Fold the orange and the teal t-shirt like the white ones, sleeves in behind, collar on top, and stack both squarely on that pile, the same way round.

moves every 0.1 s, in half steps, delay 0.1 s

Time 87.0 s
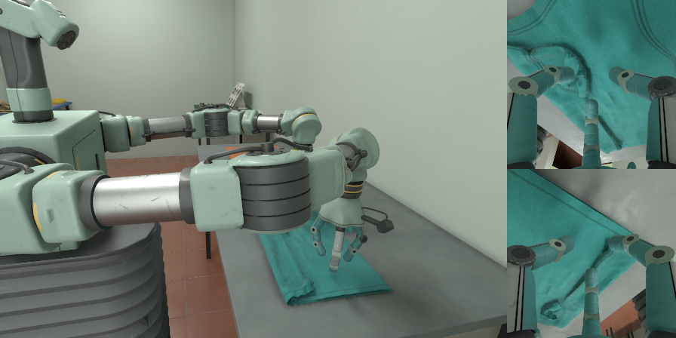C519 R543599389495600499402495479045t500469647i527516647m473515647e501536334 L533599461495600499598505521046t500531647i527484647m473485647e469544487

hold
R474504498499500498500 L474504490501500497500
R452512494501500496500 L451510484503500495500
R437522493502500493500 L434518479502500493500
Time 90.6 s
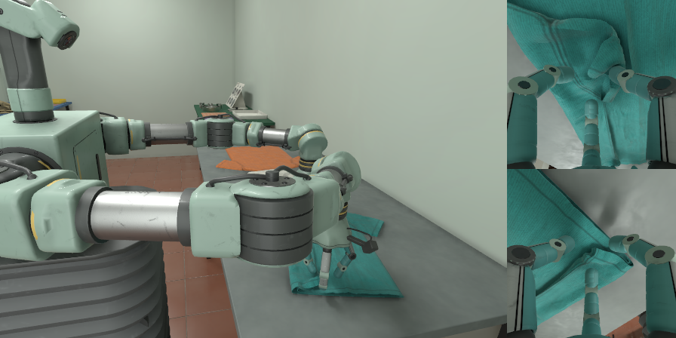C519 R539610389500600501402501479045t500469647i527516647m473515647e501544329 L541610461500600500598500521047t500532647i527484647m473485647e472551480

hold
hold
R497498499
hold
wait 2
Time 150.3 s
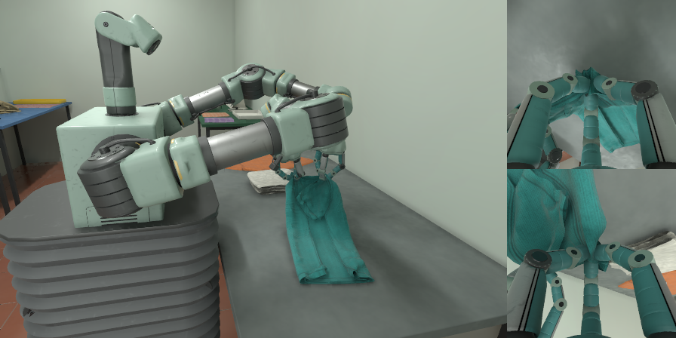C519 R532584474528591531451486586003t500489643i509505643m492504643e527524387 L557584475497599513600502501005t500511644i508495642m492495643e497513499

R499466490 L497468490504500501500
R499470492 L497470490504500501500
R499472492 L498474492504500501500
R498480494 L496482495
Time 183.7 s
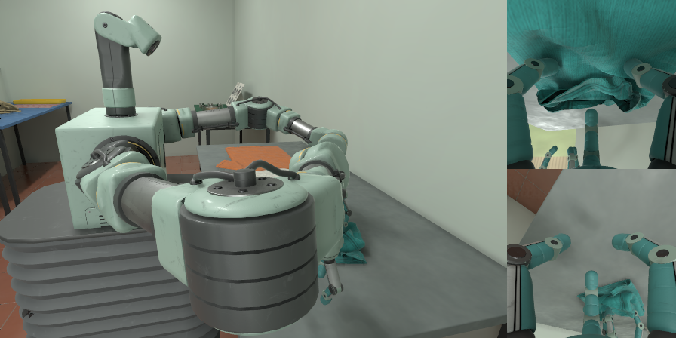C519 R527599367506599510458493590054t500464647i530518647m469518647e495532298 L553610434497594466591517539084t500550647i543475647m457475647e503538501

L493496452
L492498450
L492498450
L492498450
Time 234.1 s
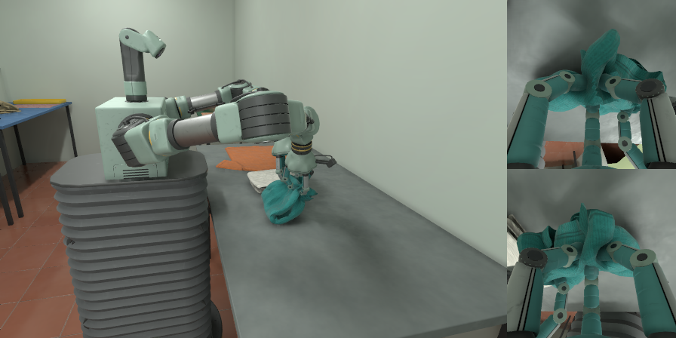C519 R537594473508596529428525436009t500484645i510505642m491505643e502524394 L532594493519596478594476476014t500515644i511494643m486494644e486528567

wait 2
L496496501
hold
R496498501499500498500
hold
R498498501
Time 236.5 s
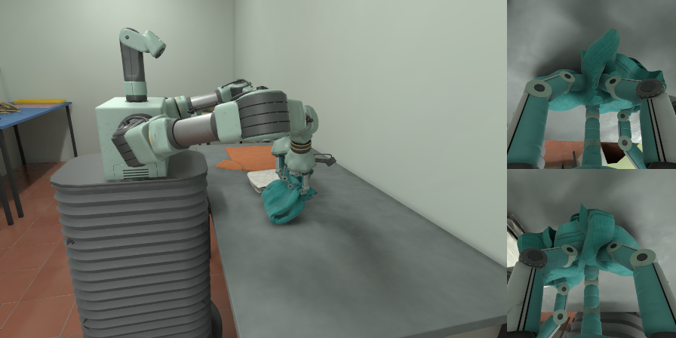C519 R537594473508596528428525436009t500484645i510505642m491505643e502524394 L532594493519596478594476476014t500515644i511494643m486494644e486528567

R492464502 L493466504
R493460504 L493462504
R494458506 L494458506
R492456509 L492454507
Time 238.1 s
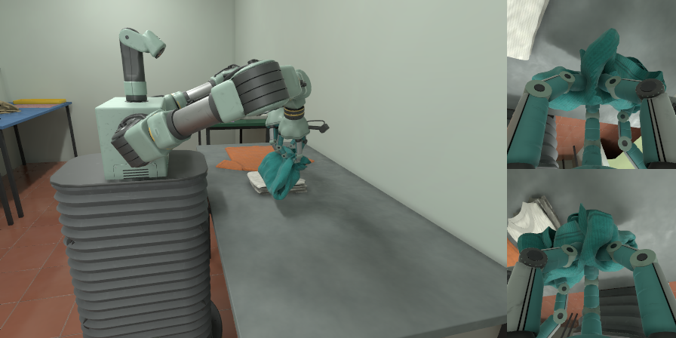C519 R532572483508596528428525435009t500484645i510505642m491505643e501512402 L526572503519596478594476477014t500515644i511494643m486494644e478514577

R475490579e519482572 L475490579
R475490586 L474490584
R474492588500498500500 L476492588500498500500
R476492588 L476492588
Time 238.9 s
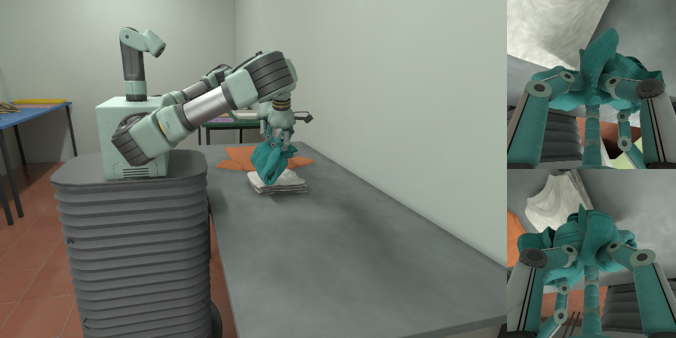C519 R525569511508596528429525434009t500484645i510505642m491505643e505507426 L519569530519596478595476478014t500515644i511494643m486494644e464515599

R482496567 L482496567502498499500
R483496560 L483498560
R484496555 L484496555
R487496550 L485496551
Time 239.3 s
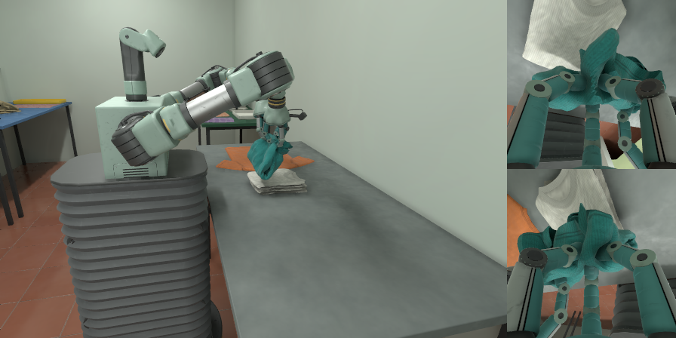C519 R522569523507596528429525434009t500484645i510505642m491505643e506507437 L516569542520596478595476479014t500515644i511494643m486494644e457516607

R487496544 L487496546500498500500
R491498530 L491496530
hold
hold
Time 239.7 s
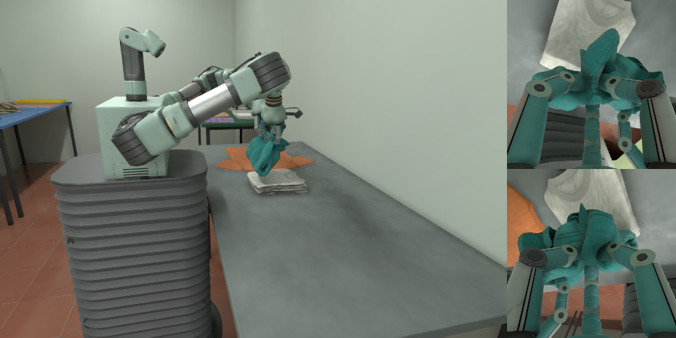C519 R520569531507596528430525434009t500484645i510505642m491505643e506507444 L514569550520596478595476480014t500515644i511494643m486494644e452517612

hold
R499498496500498500500
hold
L497498497
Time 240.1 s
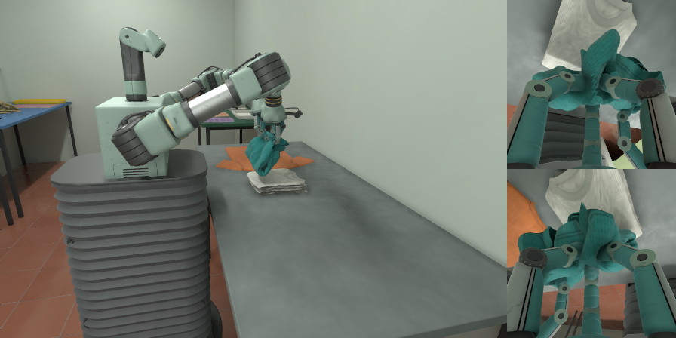C519 R520569531507596528430525434009t500484645i510505642m491505643e506507445 L514569551520596479595476480014t500515644i511494643m486494644e451517612

L498498494
R497496497
hold
hold
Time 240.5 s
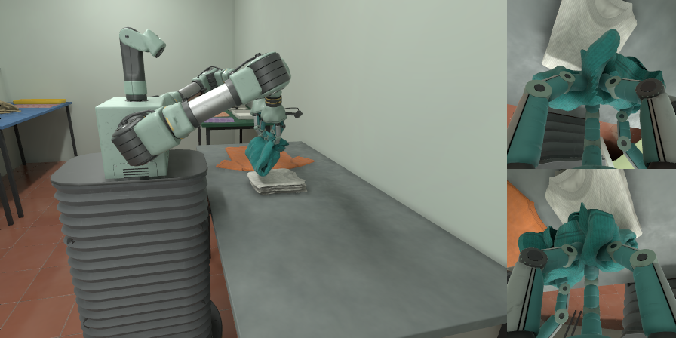C519 R520569531507596528430525433009t500484645i510505642m491505643e506507445 L514569551520596479595476480014t500515644i511494643m486494644e452517612

hold
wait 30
R494506496 L494504496
R492514494 L490512495
R489522493 L487520494
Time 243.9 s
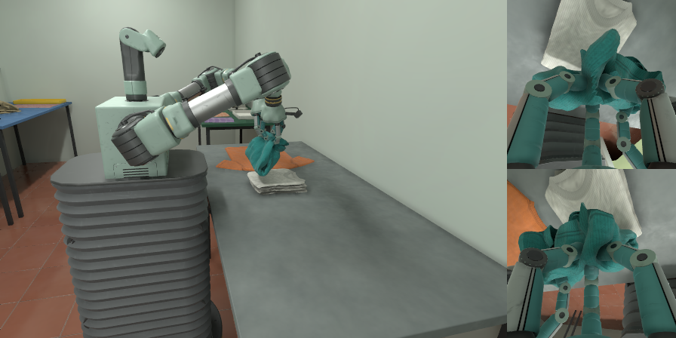C519 R520569531507596528430525433009t500484645i510505642m491505643e506507445 L514569550520596479595476480014t500515644i511494643m486494644e452517612

R489522493 L487522494
R489524493 L487526494
R490526495 L487528494
R492530494 L489530493
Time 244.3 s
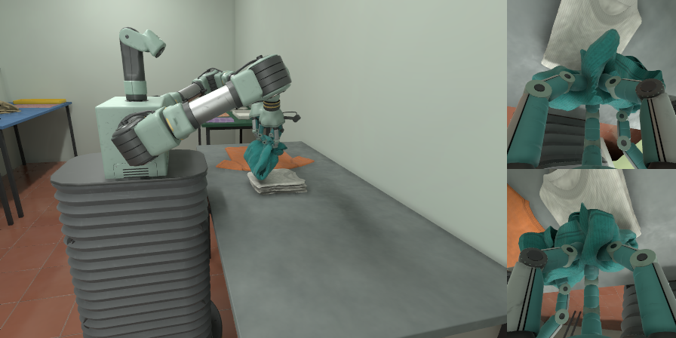C519 R519573531507596528430525433009t500484645i510505642m491505643e507508444 L513573550520596479595476480014t500515644i511494643m486494644e452519613

R492534494 L491532492
R494536496 L492534494
R497536497 L494536496
R504534499 L502534499499500503500
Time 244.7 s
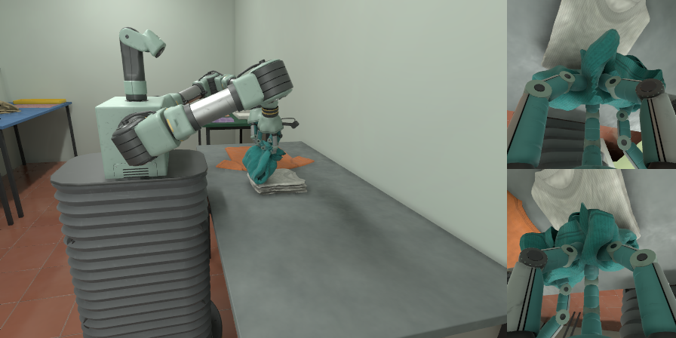C519 R517579530507596528430525433009t500484645i510505642m491505643e508511444 L511579549520596479595476480014t500515644i511494643m486494644e452522613

R511534501 L511534503
R523532505501500502500 L523532505
R532532509 L532530509e520514489
R537532511499500503500 L537530511
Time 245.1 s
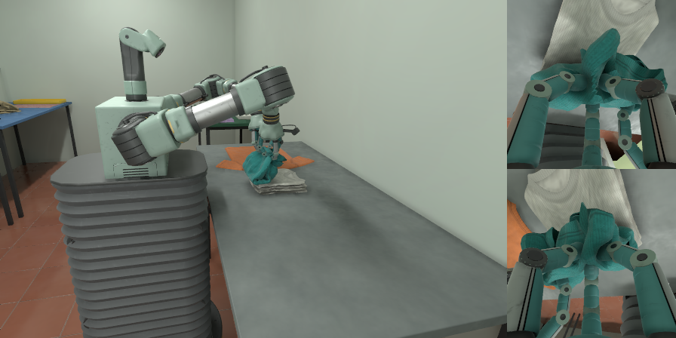C519 R519585531507596528430525433009t500484645i510505642m491505643e510515445 L513585549519596478595477480014t500515644i511494643m486494644e453526614

R537532511 L540532512500502500500
R535532510 L535534512
R532534509500500500500 L533534511501500502500
R530534507501500502500 L528534508501500502500
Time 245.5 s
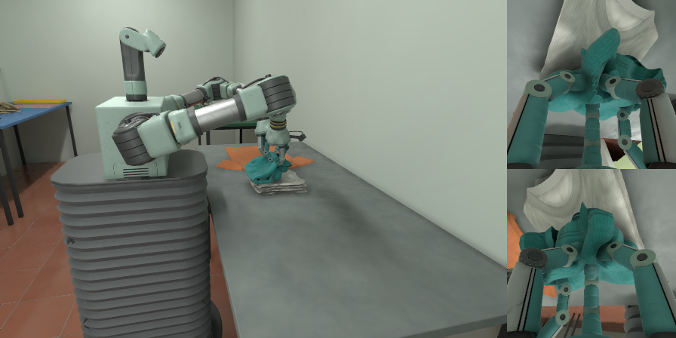C519 R526591533506596527430523433009t500484645i510505642m491505643e511520448 L519591552518596478595477479014t500515644i511494643m486494644e456528612

R526534509 L525532507
R523530507501498502500 L523532505499500503500
R519528507501498502500 L521528506499500503500
R516524505 L516524505
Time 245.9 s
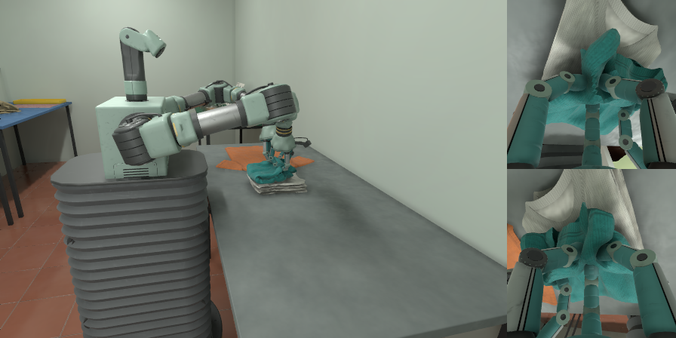C519 R530597534504596527430522433009t500484645i510505642m491505643e512526451 L524597553517596478595479479014t500515644i511494643m486494644e459532611

R514522504499500503500 L514520504501502502500
R513518502499500503500 L511518503501502502500
R509516501499500504500 L511516501499502503500
R508514499 L509514501499500503500
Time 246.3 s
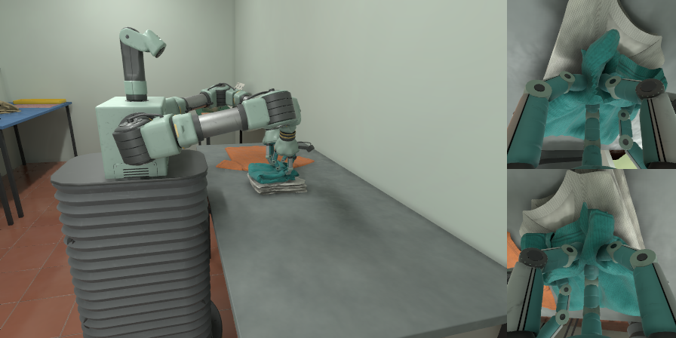C519 R533601536503596527430521432009t500484645i510505642m491505643e513529453 L527601554515596477596480478014t500515644i511494643m486493644e462535609

R506512500499498504500 L509512501499500503500
R506512500 L506512500499500504500
R504510501 L504512501
R502506499501500502500
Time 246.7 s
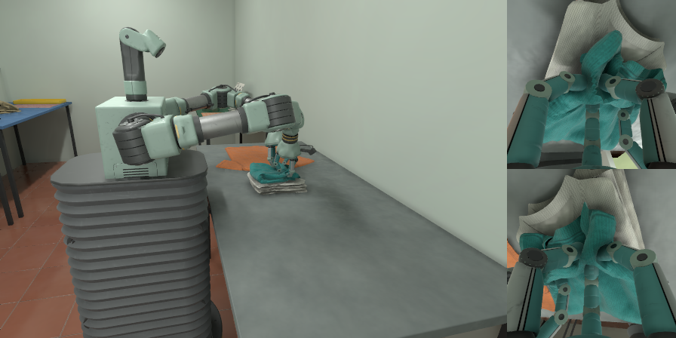C519 R535604536500596526430519431009t500484645i510505642m491505643e513532455 L528603555513596476596482478014t500515644i511494643m486493644e463536608

hold
hold
hold
hold
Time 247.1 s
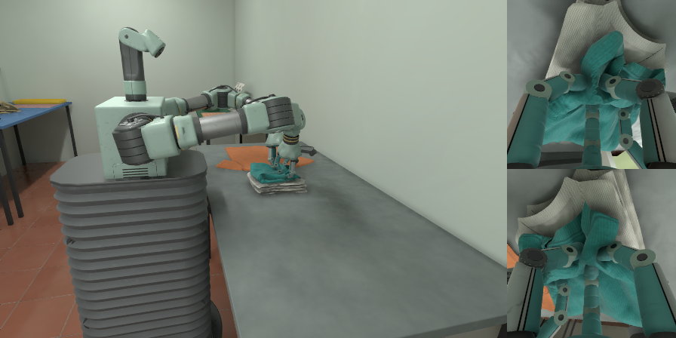C519 R535604536499596527430518431009t500484645i510505642m491505643e513533455 L529604555512596476596483478014t500515644i511494643m486493643e463537608

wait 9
R499500498
L499502498
hold
R499498496
Ri478488485m522487484 L499502496
Rt500516491i483491489m517490488 Lt500483491i479512486m523512485
Rt500513494i486493493m514492492 L499500496t500484492i480511487m522511487
R499498496t500511495i489494494m512493493 Lt500486493i483509489m519509489
Rt500505498i496498499m504498498 Lt500494498i493503497m509504496
Rt500496501i507505503m493504503 L499500496t500505501i505496502m498497501
R499496496t500494501i510506503m490506503 Lt500507502i508495503m494495503
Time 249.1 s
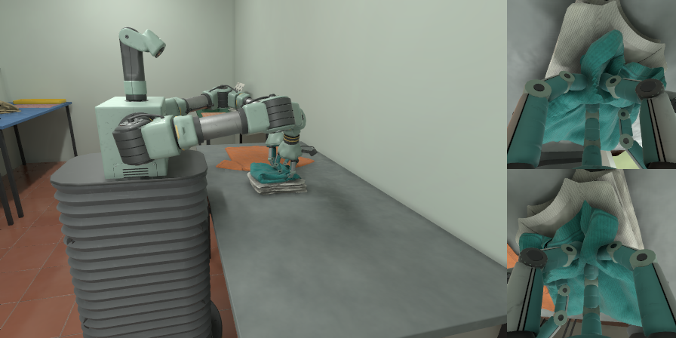C519 R535604536499596527430518431012t500482646i511506643m490506644e513533455 L529604555512596476596483478016t500517645i513493644m485493644e464536608

Rt500494501i511507503m489507503 Lt500507502i508494503m494495503
Rt500495500i509505502m490506502 Lt500506502i507495503m494496503
Rt500498500m492505502 L497498497m496497502
Ri505503501m493504501 Lt500502500i503498501m496497501
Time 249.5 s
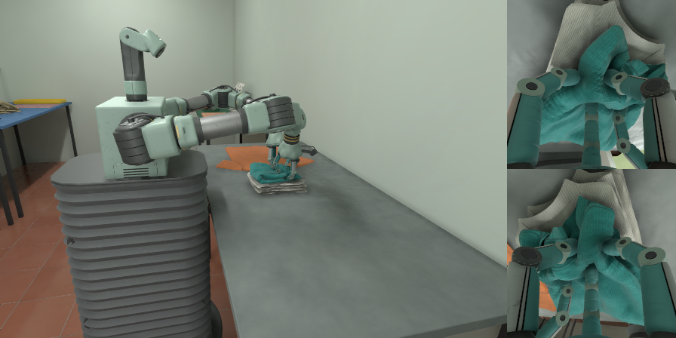C519 R535604536499596527430518431032t500475646i520512646m479512646e513532454 L529604555512596476596483478033t500525647i522488647m479488647e464536608

Rt500499500i506503501m494503501 Li502499500m495496501
Ri506503501 Li500500499
Ri505503501 Lm497497500
Rt500498500i506504501m497502500
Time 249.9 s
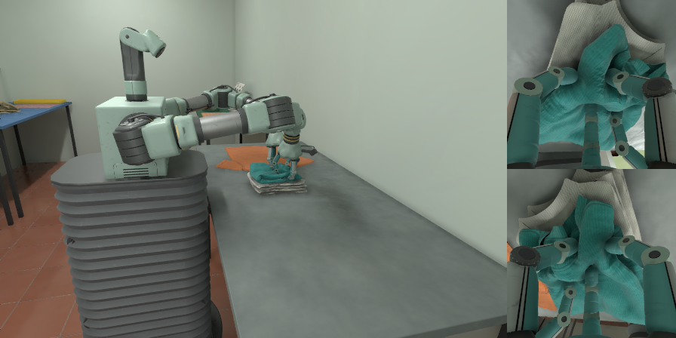C519 R535604536499596527430518431039t500474646i523513646m474515647e513532454 L529604555512596476596483478038t500526647i523487647m475485647e464536608

Rt500497500i506504501m497502500 L499496498t500503500i502499500m497498500
R499498496i506504501 Li502499500
Rm499501500 Lm497498500
Rt500498500i506504501m498501500 Lm498499500
Rt500497500i507504501 Lt500503500i502498500m496498500
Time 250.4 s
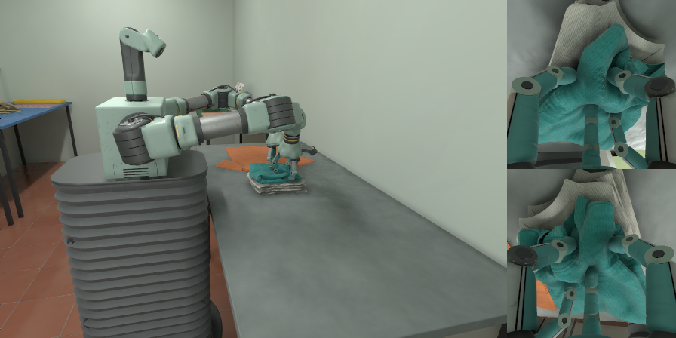C519 R535604536499596527430518431044t500471646i526515646m472516647e513532454 L529604555512596476596483478043t500529647i525486647m473484647e464536608

Lm497498500
Li502499500
Rt500498500i506504501m498502500
Rt500497500i507504501m497502500 Lt500503500i503499500m497499500
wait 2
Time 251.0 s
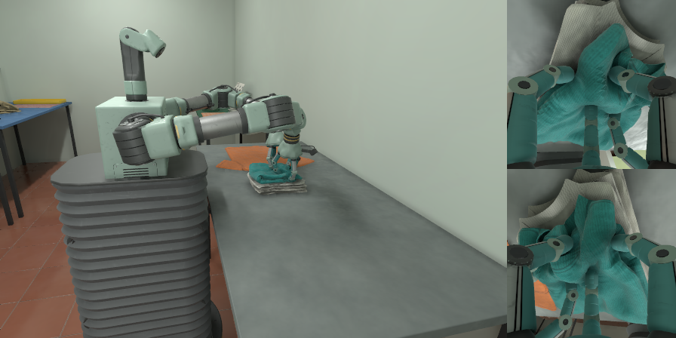C519 R535604536499596526430518431052t500467646i530517646m470517647e513532454 L529604555512596476596483478051t500533647i528484647m470482647e464536608

R499500496t500498500i507504501m497502500
Rt500498500i507505501m496502500 L499498496t500503500i503498500m497498500
Rt500498500i507505501 Lm497498499
Ri507504501
Rt500498500i508505501m498501500
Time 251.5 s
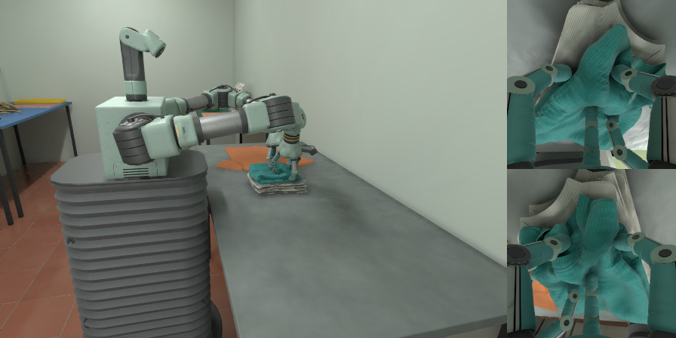C519 R535603536499596526430518431058t500464646i532518646m467519647e513532454 L529604555512596476596483478057t500536647i531483647m467481647e464536608

R499500496t500497500i509505501m497501500 Lt500503500i503498500
Ri509505501 Li504498500m500500501
Rm498501500 Li504497500
hold
R498494494 L497490497i503498500
R498484494i507504502m500500501 L497480497
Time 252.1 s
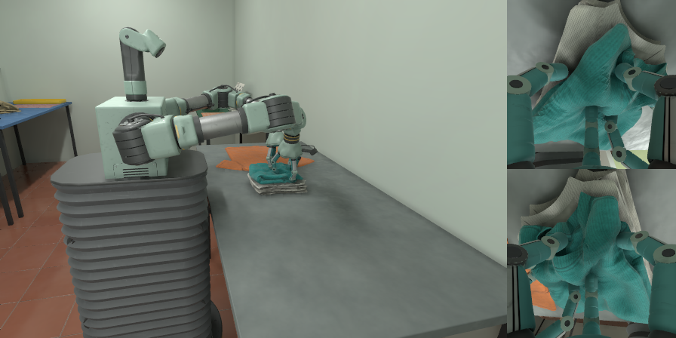C519 R535603536499596526430518431064t500461646i534520646m464521646e513532454 L529604555512596476596483478063t500539647i534480647m466481647e464536608

R499474496500500500500m501500500 L497470497i501500500
R497466499i504502501m502499500 L499464498i499501500
R497464497i496498499 L497464499
R496464495i494496499 L498462501i498501500
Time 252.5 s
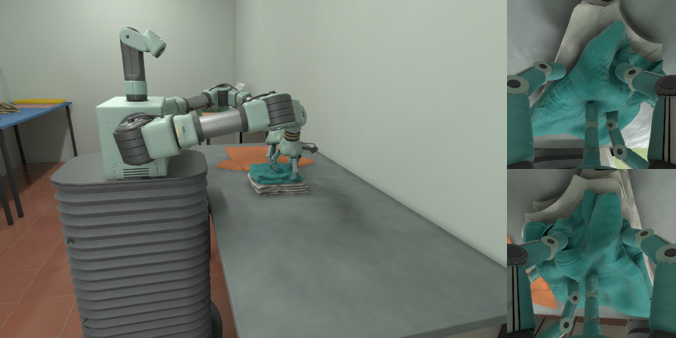C519 R536600535499596526430518431068t500461646i541524648m465520647e513530454 L529600555512596476596483478064t500539647i535480647m466481647e463534608

R499464490i494496499 L495464504
R500464487 L496464508
R503464482 L496464514
R502464480 L495466516
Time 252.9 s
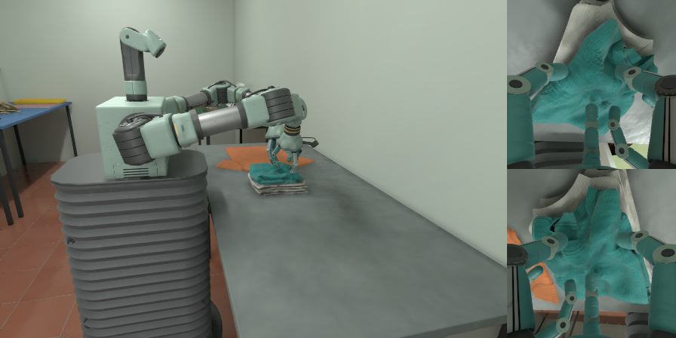C519 R536595534499596526430518431063t500461646i535520647m466520647e512527453 L529595555512596476596483478063t500539647i534480647m466481647e462531608

R502464474 L494466521
R503466472 L493466523
R502472474 L494472521
L495482512
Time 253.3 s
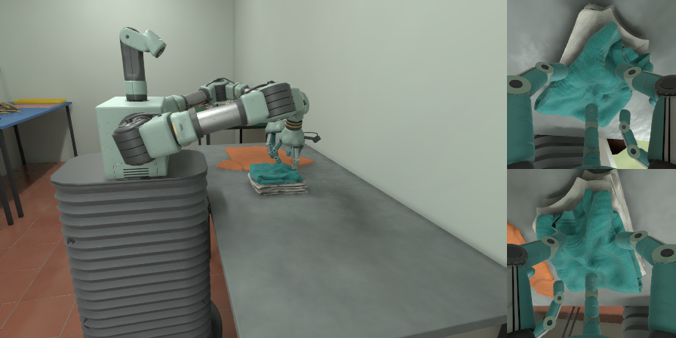C519 R536589531499596526430518431062t500461646i534520647m466520647e512523450 L528589559512596476596483478063t500539647i534480647m466481647e460529609

hold
L497496499
hold
hold
hold
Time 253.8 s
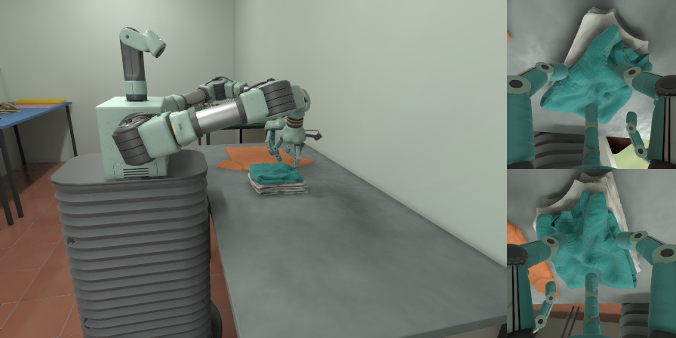C519 R537588529499596526430518431062t500461646i534520647m466520647e512522448 L528587561512596476596483478063t500539647i534480647m466481647e459528610

hold
R498498494
hold
R500498494
hold
R499496496
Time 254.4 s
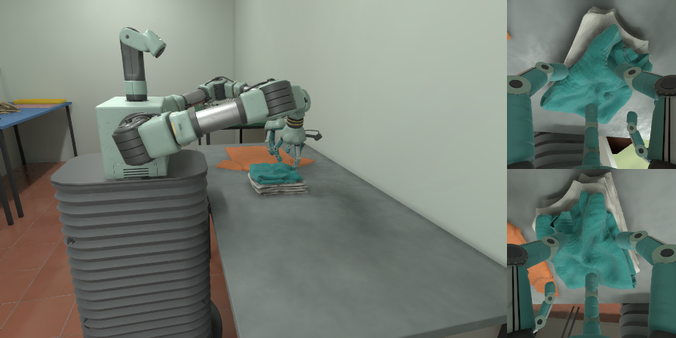C519 R537588529499596526430518431062t500461646i534520647m466520647e512522448 L528587561512596476596483478063t500539647i534480647m466481647e459528610

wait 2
R494498500496494495500i499500500 L494496506503498503500t500499500m501500500
R491498505493488492500t500505499i493496498m507496498 L489496518506494504500i499501500
R486500509491482486500t500503500i497498500m503498500 L484496530508490506500t500495499i494503499m506503499
R483498512491482486500t500505499i494496499m506496499 L481498538508490506500t500498500i498501500m502501500
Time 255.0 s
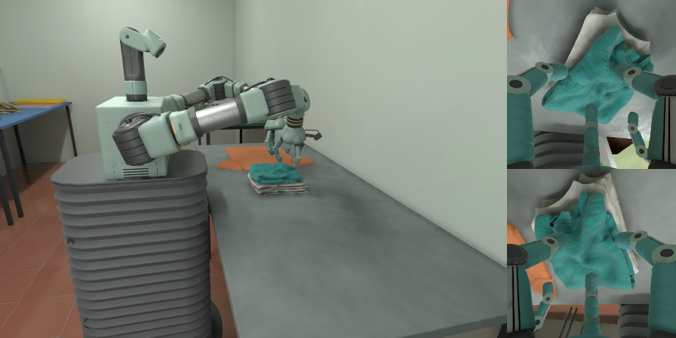C519 R537588529500597525432518429060t500462646i533519647m467519646e511522449 L527587562511597477596484479062t500539647i534481647m466481647e459527610

R480500515491482484500t500513497i485491495m515491495 L477498545508490506500t500495499i495503499m505503499
R478500517491482484500t500504501i496498501m503498501 L475498552510490505500t500499500i499500500m501500500
R477502520491482484500t500502501i499500501m501500501 L470498562510490505500i500500501m500500501
R473502521491480486500t500502500i497499500m503499500 L468498569510490505500t500499500i500500501m500501500
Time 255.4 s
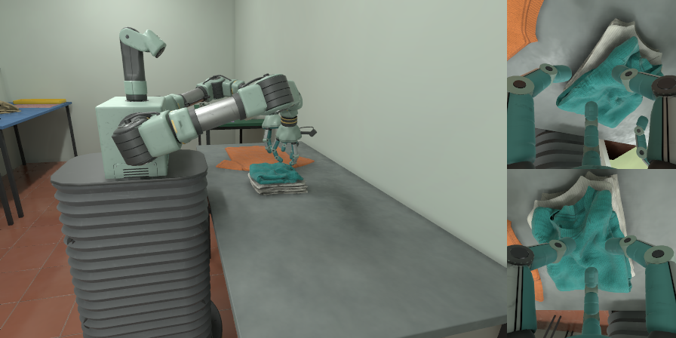C519 R534588531506598520441520422035t500472645i522512644m478512644e510519453 L524587570509598482598488484053t500534646i529483646m471483646e455526612

R472502524491480486500t500512496i485492494m515491494 L464498577508490506500t500500501m500500501
R470502524491480486500t500504501i498499501m502498501 L462496579508490506500t500499500m501501499
R472502524491482484500t500497502i503501502m497501502 L462498579508490506500m501500500
R472504524491482484500t500501501i498499501m501499501 L464498577510488505500t500499500i498501500m501501500
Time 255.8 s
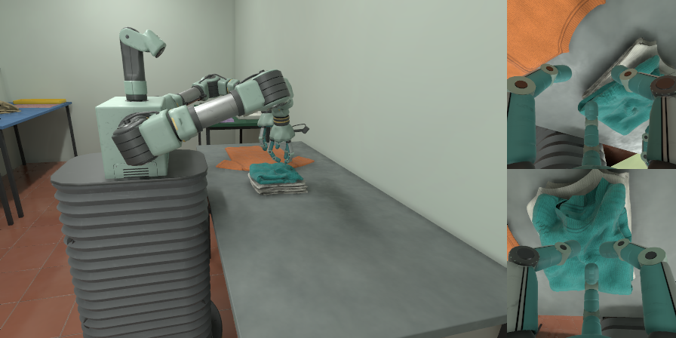C519 R530589536512598516452520414022t500478644i515509643m485509643e508517458 L519588582507599488599492490053t500534647i530483647m470483647e449525616

R473502521491482484500t500502500i501500501m499501501 L466498572510490505500t500499500i499501500
R475502521491482484500t500506498i495497498m505497498 L470498564511490507500
R478500516489482487500t500501501i500500502m500500502 L473496555511490507500t500496499i495503498m505503498
R481500514489482487500t500502499i496498499m504498499 L479496547511490507500t500498500i498501500m502501500
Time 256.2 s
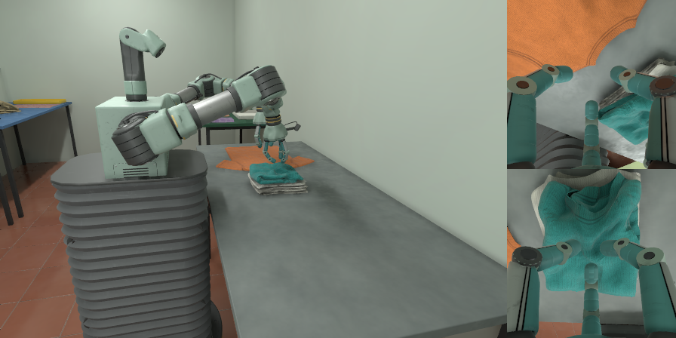C519 R526590540520597512463518409026t500478646i518510645m482510645e505514465 L513588595504600493600495495050t500533647i528484647m471484647e443525620

R484500509489482487500t500510496i487493494m512493494 L481498538508488506500t500496499i495503499m505502499e494490500
R488500508491482486500t500503501i499499501m501499501 L485498532508490506500t500501501i501500501m499499501
R491500505494486489500i502501502 L489496518t500501500i501499500
Rt500499501i500500501m500500501
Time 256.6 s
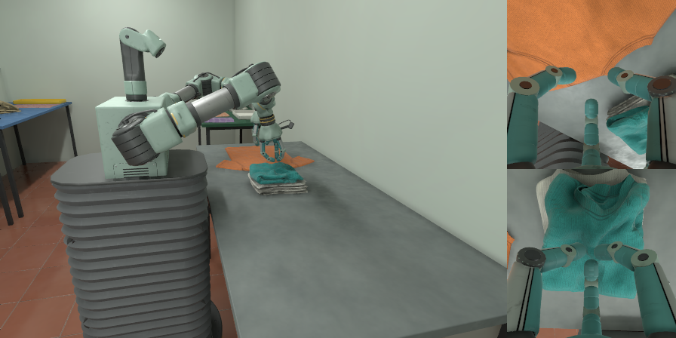C519 R524590542526596508474515405009t500485644i510506643m490506643e502512470 L510588603501600498600499501043t500530646i525486646m475485646e441523621

Rt500511495i487492492m514492492 L497496499502498499500m499500500
Rt500500501i502501501m499501501
Rt500497502
hold
